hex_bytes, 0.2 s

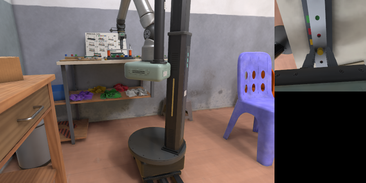R -142 -32 1442, 0 100 0, -23 0 97, 27. Base. Camera 876, 0 26 97, 100 1 0

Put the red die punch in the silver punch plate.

81280574B800800800C20800800800
